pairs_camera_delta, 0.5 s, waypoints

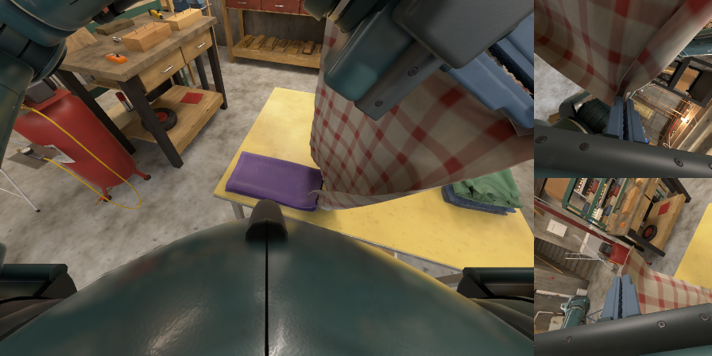R 141 -307 197, -75 -22 62, 63 4 78, 2. L 167 -50 113, 86 46 20, 45 -54 -71, 3. Base. Head 0 54. Camera 1325, 0 -58 -81

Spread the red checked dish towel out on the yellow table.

R: position x=+0 y=+0 z=+0 rotation rx=+0.1 ry=+0.0 rz=+0.0 grip=-2 | L: position x=+0 y=+0 z=+0 rotation rx=-0.1 ry=+0.0 rz=+0.1 grip=+1 | base forward=+0 left=+0 turn_left=+0.0 | head pan=+0.0 tilt=-0.1
